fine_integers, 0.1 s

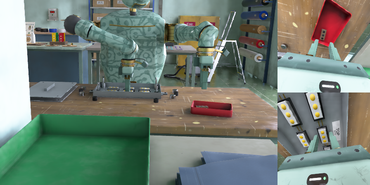R 462 2 22, 0 0 -100, 100 0 0, 36. L 694 327 108, 4 1 -100, 100 0 4, 36. Base. Camera 1954 113 377, -97 -4 -24, -4 100 2
46188,207,2199,22241,22133,-28,3582,69391,32669,10802,21991,22035,554,3579,0,0,0

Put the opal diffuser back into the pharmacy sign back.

46157,192,3638,22233,22144,-46,3582,69394,32668,10795,22007,22045,570,3579,3,-3,-1
